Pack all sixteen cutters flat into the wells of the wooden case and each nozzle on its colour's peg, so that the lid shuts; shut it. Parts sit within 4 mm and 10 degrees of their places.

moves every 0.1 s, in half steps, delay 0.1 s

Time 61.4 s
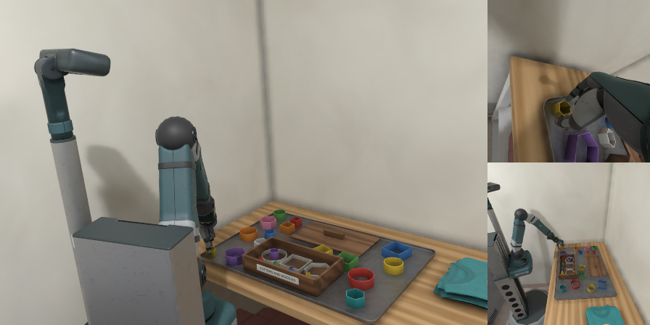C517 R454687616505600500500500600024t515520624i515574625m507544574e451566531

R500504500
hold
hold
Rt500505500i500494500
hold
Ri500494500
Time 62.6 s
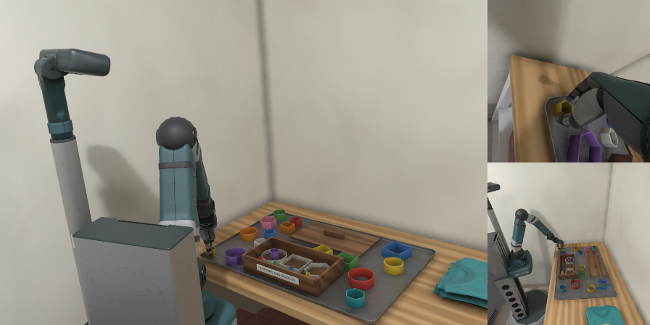C517 R453688616504600500501500600016t515525624i515568626m506544572e451566532

R504502500502526518500m500500497
R504504500503528519500t501506499m500500497
R503504498503528519500
R503504498505526518500t502506499m500500497
R505504497505526518500
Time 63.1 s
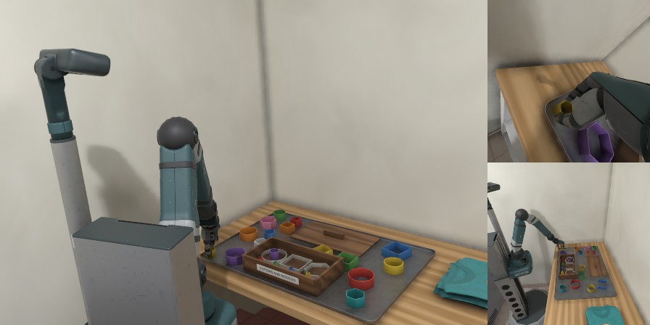C517 R454688616488599503525500597016t515525625i515568626m507544568e452566532

R505504497505526518500
R503502498507526519500
R503502498509526518500
R504502495510526520500
R505500497509524518500
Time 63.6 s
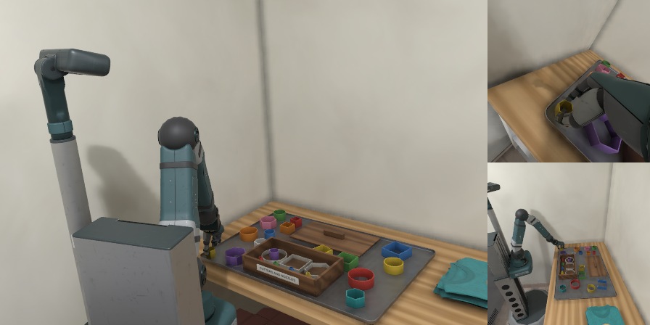C517 R454688615473595515548500588016t516525625i515567626m507544566e452566532

R508482495506516510500
R518460491502508503500
R536446479499508498500
R559446469498512497500
R577452460497516495500
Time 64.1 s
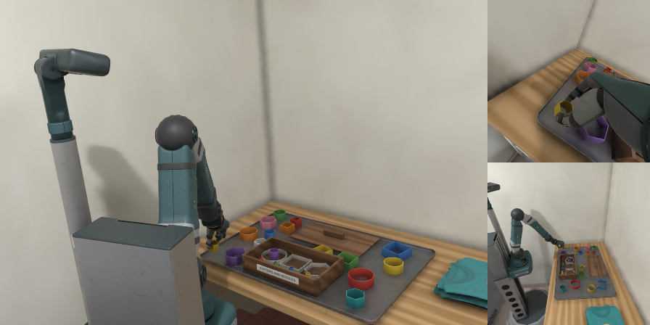C517 R460680612470593522558500581016t516525625i515567626m507544566e452563524

R585462455497518495500
R591470453494518494500
R595478451494520494500
R597482452494522494500
R598486449494522494500
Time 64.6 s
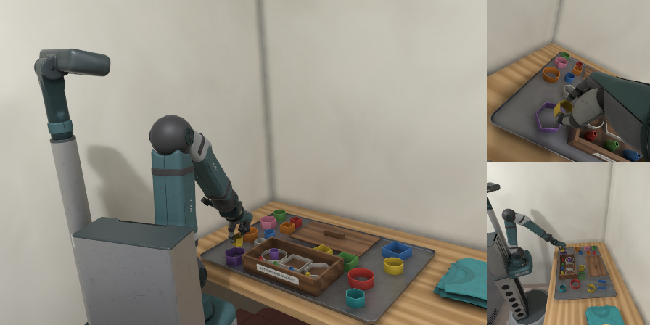C517 R482671601477595523571500570016t516525625i515567626m507544566e452560509

R598492449494522494500
R600496448495522496500
R601498450494522494500
R602500449494522494500
R601504447495522496500
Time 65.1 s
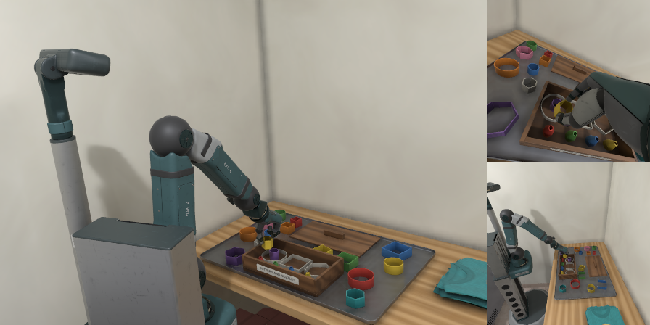C517 R506669588485596522584500554016t516525625i515567626m507544566e452560505

R600508448495522496500
R600514448495520496500
R598520449495518496500
R592526451495516496500
R581530455495514496500
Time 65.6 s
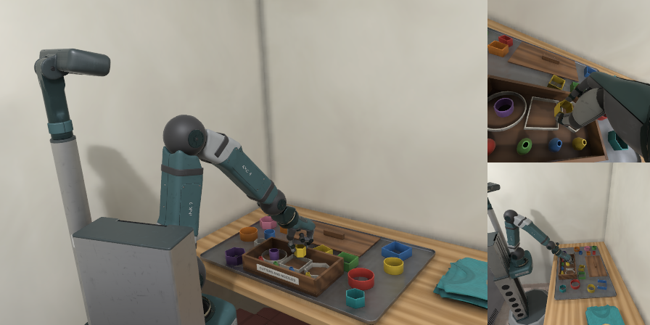C517 R531673575491597521592500538016t516525625i515567626m507544566e459561509

R558532468496510498500
R535530480
R517522489499502498500
R507510493
R502504496
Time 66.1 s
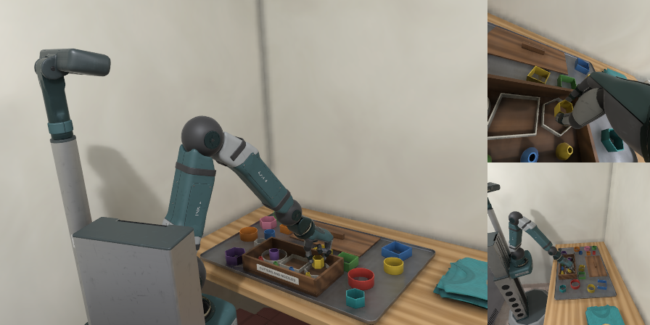C517 R541679570494598519595500532016t516525625i515567626m507544566e469563514

hold
R502502499
hold
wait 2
R499502503
R499508503
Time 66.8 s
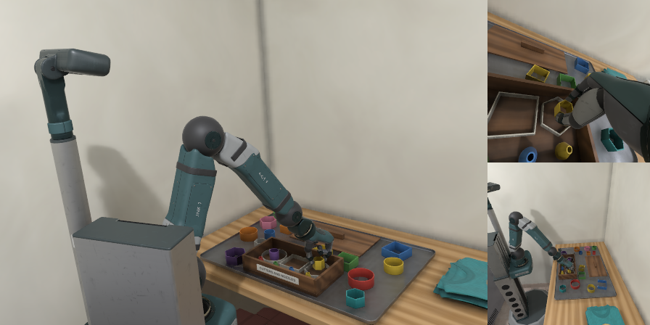C517 R541680569494598519595500532016t516525625i515567626m507544566e469564514

R499520503
R500528500t499506499i501494498
R499522498
R500512500
R500506500
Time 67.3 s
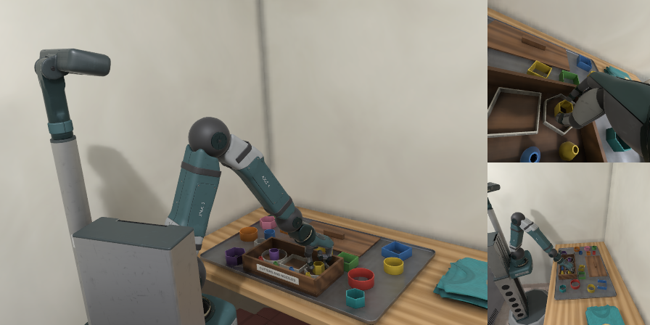C517 R541685570494598519595500532016t515524625i515567626m507544566e472565516

hold
hold
Rt501505499i500495499
Rt500502500i500498500
Rt500499500i500501500
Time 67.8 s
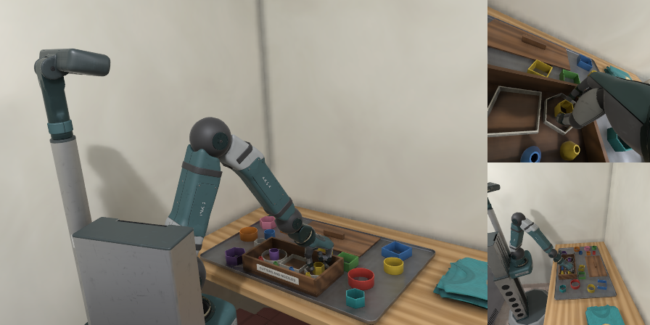C517 R541685570494598519595500532016t514525625i515567625m507544566e473565517

Rt500496500i500503500
Rt500495500i500505500
hold
Rm500500503
Rm500499505
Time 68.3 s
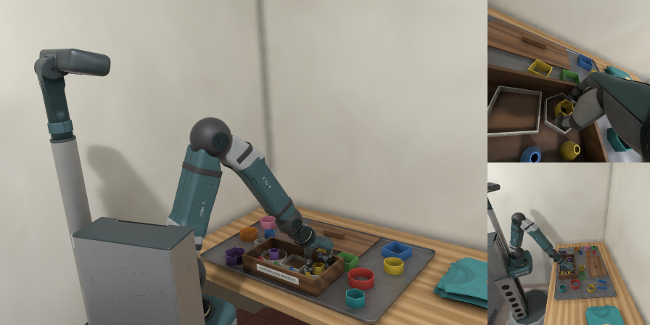C517 R541685570494598519595500532024t514520625i515573626m507544566e473565517

Rt501500500m500500506
Rm500500505
R500496500
R500476500
R500454507m500500501
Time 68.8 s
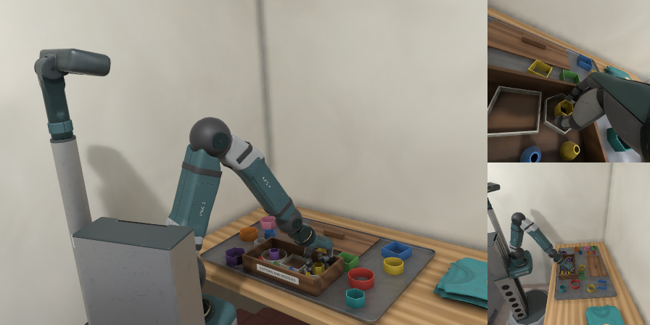C517 R541685570494598519595500532024t515519625i515573626m507544573e473565517

R496446538501494502500
R494452573502488503500
R493468597504486502500
R491482608506486501500
R490492614506486501500
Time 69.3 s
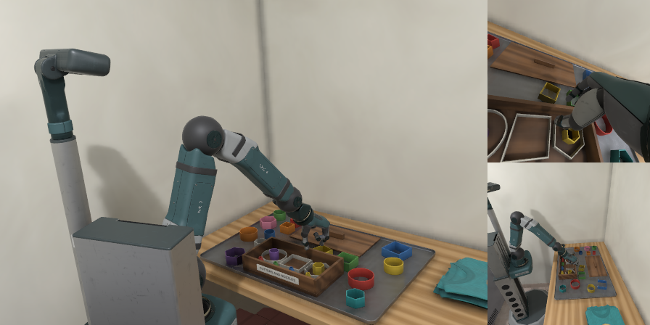C517 R540673585491598520592500540024t515519625i515573626m507544574e469564517

R490496614507488503500
R488500615507490503500
R488504615507490503500
R488508615506490501500
R490510614506490501500
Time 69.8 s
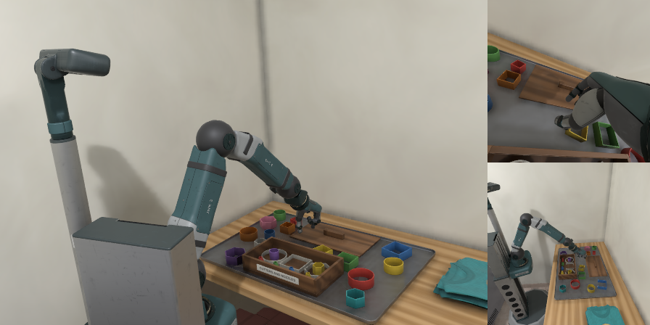C517 R538673615486596523587500549024t515519625i515573626m507544574e475570530

R490510614507492503500
R489512612507494503500
R489516612507494503500
R490520611507494503500
R491522605507496503500
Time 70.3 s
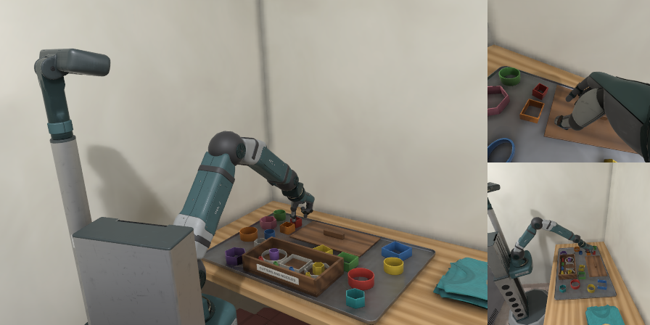C517 R536676645482595526583500555024t515519625i515573626m507544574e480581547

R492524595507496503500
R494526568
R496524543
R498514523
R499506510
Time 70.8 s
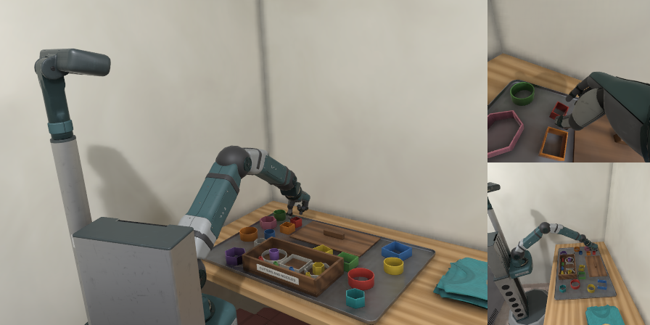C517 R534682663480594528582500558024t515519625i515573626m507544574e483595560

R499504503
hold
hold
R500500500500500500500
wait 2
R503510501
R503522501501502502500
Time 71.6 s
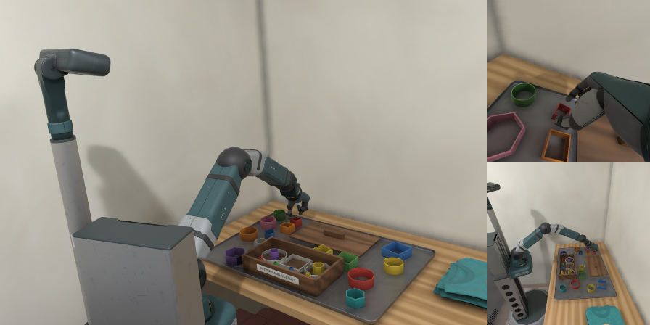C517 R534683664480594529582500558024t515519625i515573626m507544574e484596561

R502524499
R500520500
R500510500
R500504500
hold
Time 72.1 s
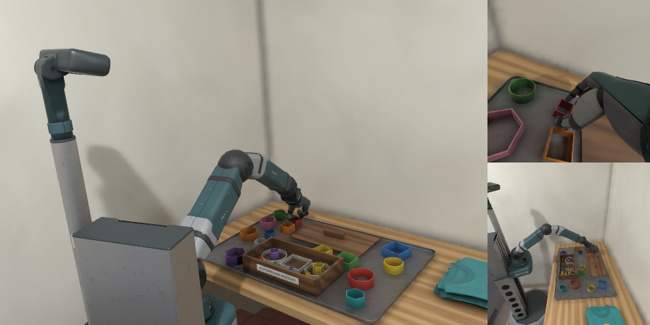C517 R534688664479593529582500557024t515519625i515573626m507544574e484598562

hold
Rt500506500i500494500
hold
Rt500506500i500494500
Rt500506500i500493500
Rt500503499i500495499
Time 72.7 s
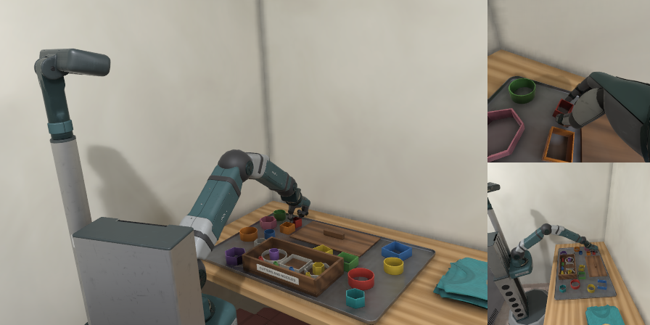C517 R534688664480593529582500557017t515524625i515568626m507544574e484598562

Rt500505498i501493498m500500497
R500500500499498498500i501494498
R499500503493488493500t501509498i501492498m500500497
R498500504485478488500m500500497
R499500506482472483500
R498502504482470483500t500508499m500500497
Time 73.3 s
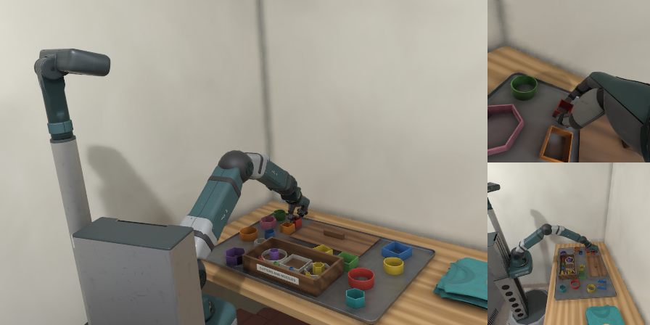C517 R534688665482596523577500563016t515524624i515567625m507544570e484599563

R498502504484470482500
R498502504485470484500
R497502502486470483500
R495502503488470481500
R495502503488468481500
